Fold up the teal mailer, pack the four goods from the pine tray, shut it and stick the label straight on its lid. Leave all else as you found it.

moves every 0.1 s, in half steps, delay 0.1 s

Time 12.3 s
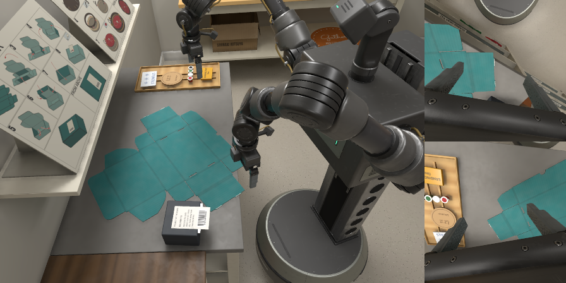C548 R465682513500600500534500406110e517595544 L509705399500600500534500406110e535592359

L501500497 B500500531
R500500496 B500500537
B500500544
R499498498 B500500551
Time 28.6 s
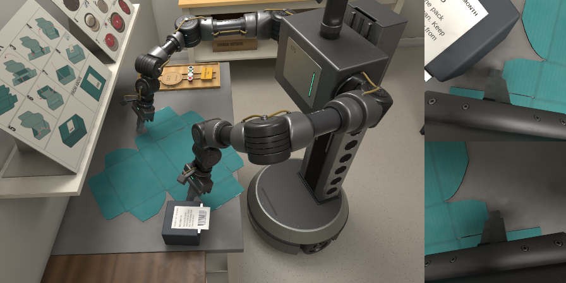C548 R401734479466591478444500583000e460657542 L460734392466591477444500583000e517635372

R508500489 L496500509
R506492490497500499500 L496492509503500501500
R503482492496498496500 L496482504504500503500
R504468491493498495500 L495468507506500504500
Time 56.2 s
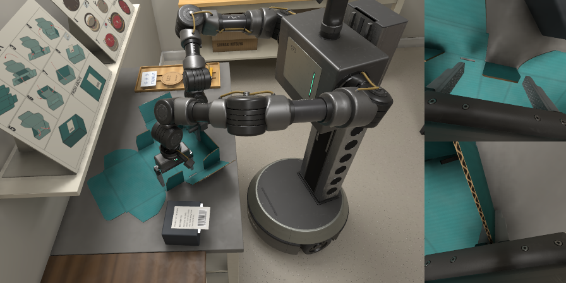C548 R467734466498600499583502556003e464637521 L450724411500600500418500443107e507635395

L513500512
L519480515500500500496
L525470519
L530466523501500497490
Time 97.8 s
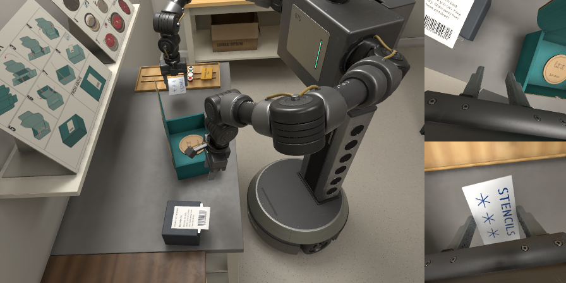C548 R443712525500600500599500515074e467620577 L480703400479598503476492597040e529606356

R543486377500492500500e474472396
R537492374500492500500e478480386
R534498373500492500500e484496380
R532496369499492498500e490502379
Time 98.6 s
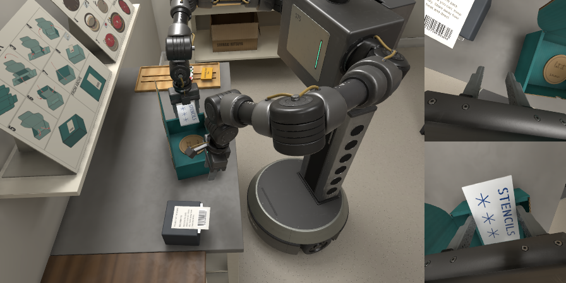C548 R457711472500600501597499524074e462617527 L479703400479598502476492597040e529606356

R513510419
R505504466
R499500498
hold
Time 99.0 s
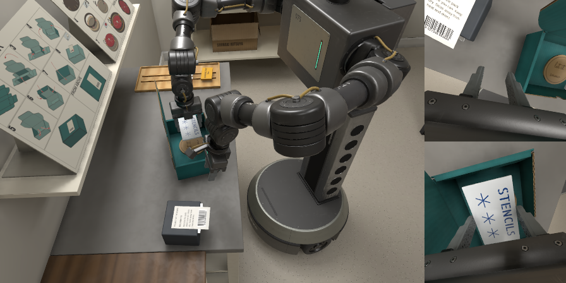C548 R459712461500600501597499524074e464619516 L480703400478598503476492597040e529606356

hold
hold
hold
R499500498
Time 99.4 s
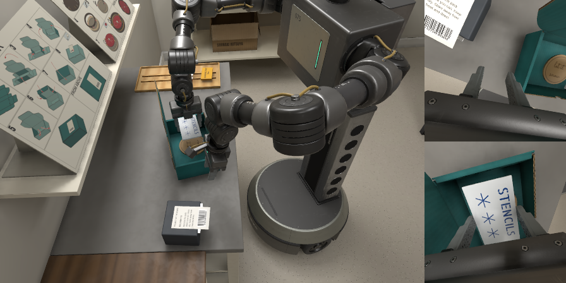C548 R459712461500600501597500524074e464619517 L480703400479598503476492597040e529606356

hold
hold
hold
hold
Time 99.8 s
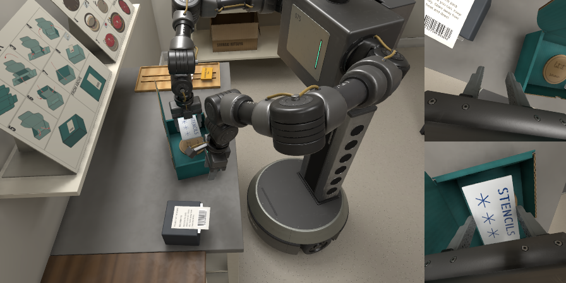C548 R459712461500600500597500524074e464619517 L479703400479598503476492597040e529606356

R500530500
R499564498
R499586498
R496582497
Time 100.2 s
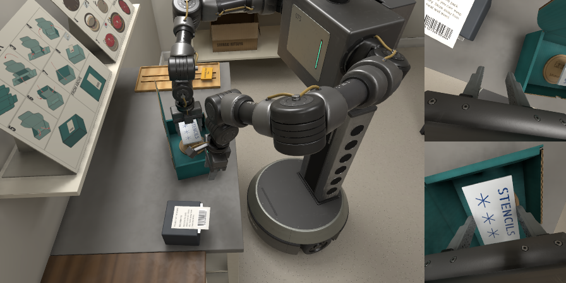C548 R459720461500600501597500524074e464623516 L480703400478598503476492597040e529606356

R499566498498500501500e504540491
R502548499
R503524501
hold
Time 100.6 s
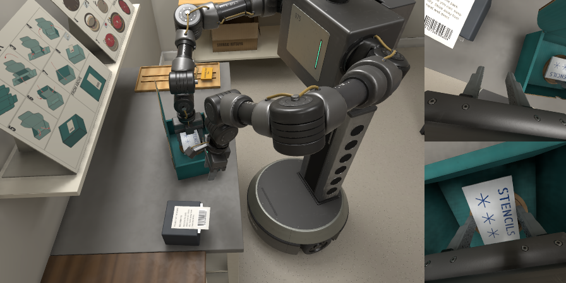C548 R459732461500600500597500524074e465632513 L480703400478598503476492597040e529606356

hold
hold
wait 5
R498500501500500500512
hold
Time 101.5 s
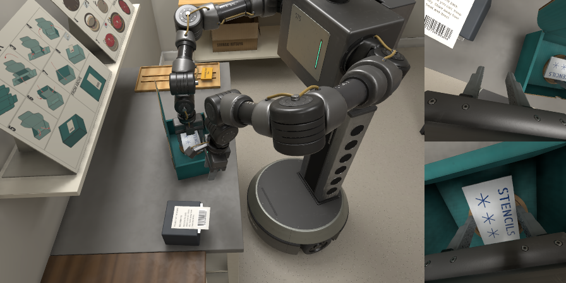C548 R459733461500600500597500524074e465633513 L480703400479598503476492597040e529606356

hold
hold
hold
hold
R503494501
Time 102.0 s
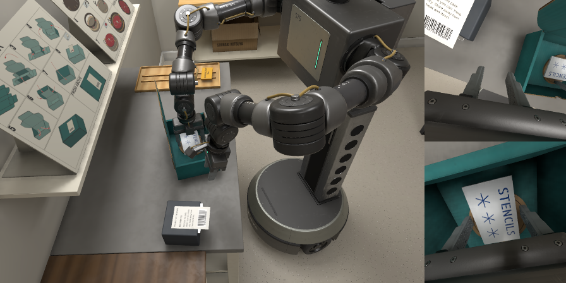C548 R458733461500600500597500524086e465633513 L480703400479598503476492597040e529606356

R503486501
R499454503
R499406507
R500384527
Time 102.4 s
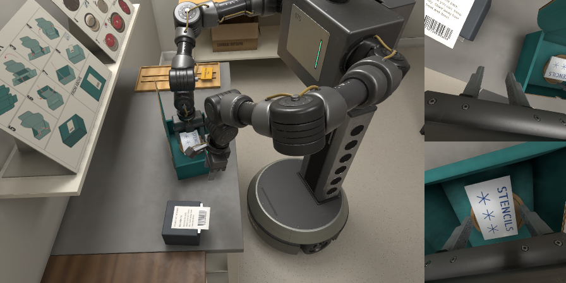C548 R458724461500600500597500524086e464627516 L479703400479598503476492597040e529606356

R500400558
R497432596e484444598
R492460625e486458624
R499482640501502497495
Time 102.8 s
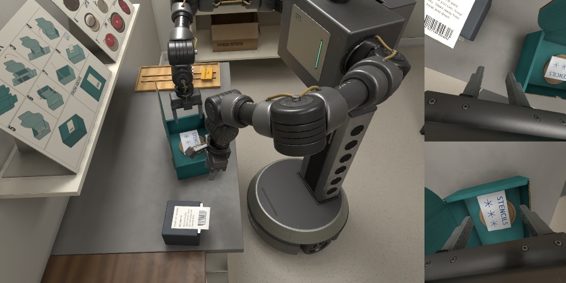C548 R458709474499600500597501524086e462617527 L480703400478598503476492597040e529606356

R513496637501508497500
R525500633502512499490
R530502626500514500500
R530502626500514500496e525498624
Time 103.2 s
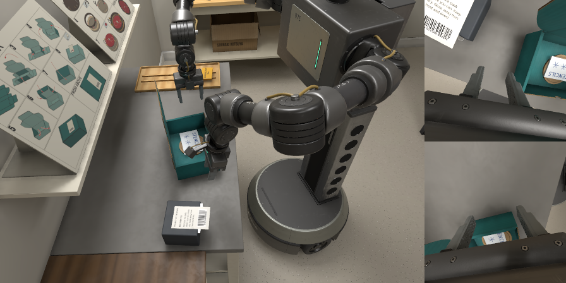C548 R461708504500600500598500517076e462615560 L479703400479598503476492597040e529606356

R528502627502514499500
R526504626502514499500
R521512626502512499500
R519518627500510500500
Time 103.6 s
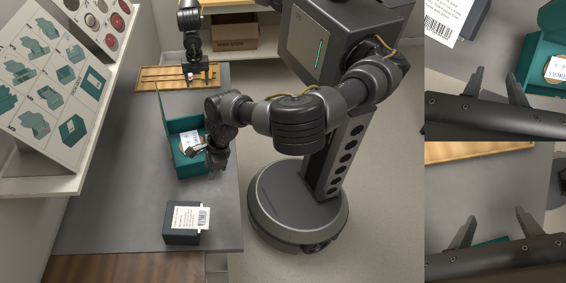C548 R466709526500600500600500509072e467615578 L480703400479598503476492597040e529606356

R518522628500510500500
R518522628500512500500e580518614
R518520628502512499500
R519520627502512499500
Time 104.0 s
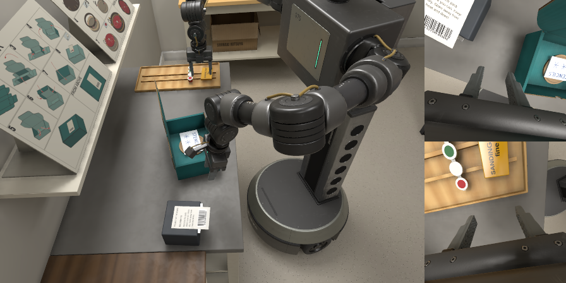C548 R469713551500600499600500502072e481619602 L479703400479598503476492597040e529606356

R519520627500510500500
R516518602500508500500
R508510556
R501502515
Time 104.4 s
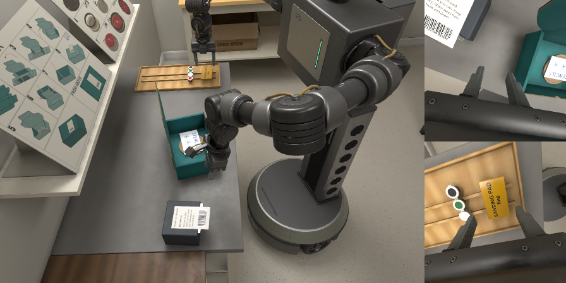C548 R473717573500600499600500496072e500624620 L480703400478598502476492597040e529606356

hold
hold
hold
hold
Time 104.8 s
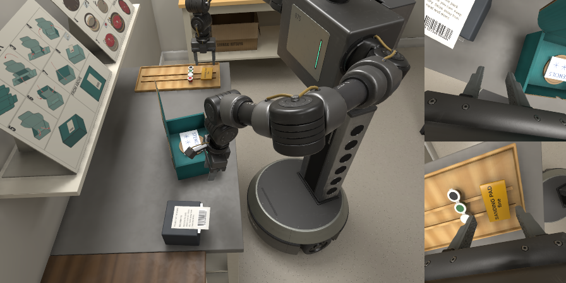C548 R473716573500600500600500495072e501624621 L479703400479598503476492597040e529606356

R501500502
hold
hold
R504538500500502500500
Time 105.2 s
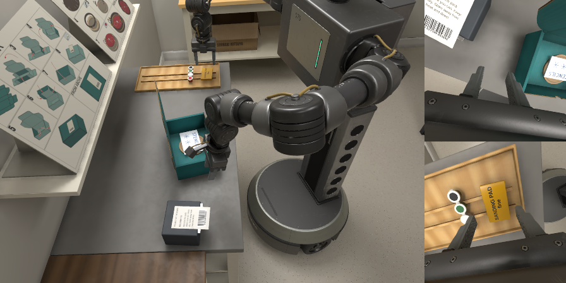C548 R473717574500600500600500495072e501624621 L479703400479598503476492597040e529606356

R505574502
R505580502
R500560500500500500497
R499532498
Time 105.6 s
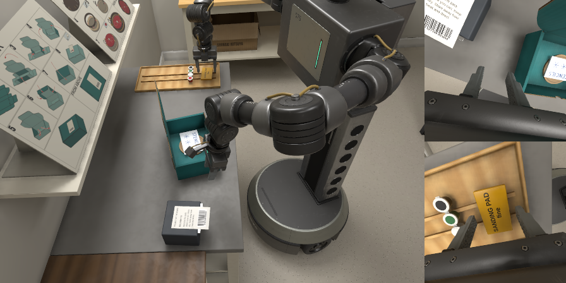C548 R473729574501600500600499495072e499628619 L479703400479598502476492597040e529606356

R502512499
R502500499501500502497
hold
R500500500500500500497
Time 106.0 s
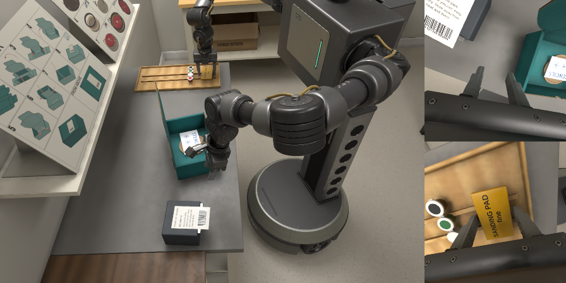C548 R473731574500600500600500495065e498629618 L480703400478598503476492597040e529606356

hold
R500500500500500500497
hold
R500500500500500500497
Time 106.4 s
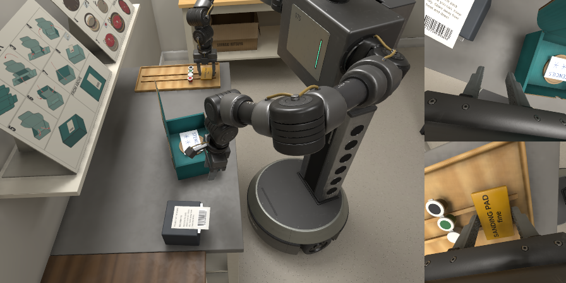C548 R473732574500600500600500495059e498629618 L480703400479598503476492597040e529606356

hold
R500500500500500500497
hold
R500494500500500500497
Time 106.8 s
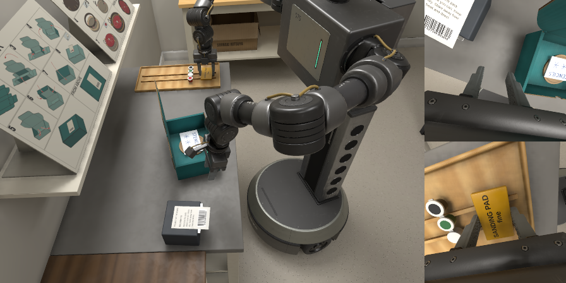C548 R473732574500600500600500495055e498629618 L479703400479598503476492597040e529606356

R500474496
R499452485500498500497
R493446445500496500500
R486452406500492500497
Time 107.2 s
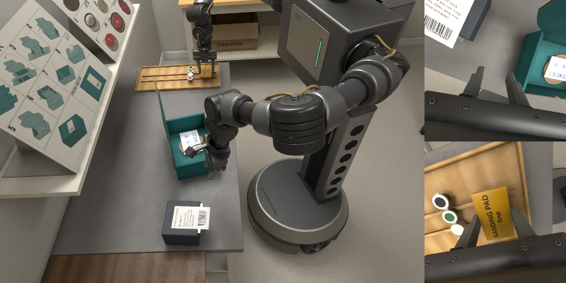C548 R473724570500600500600500496055e496627617 L480703400478598502476492597040e529606356

R482460381500490500500
R481462373500488500500
R482464377500490500500
R483462378500490500500e422470389
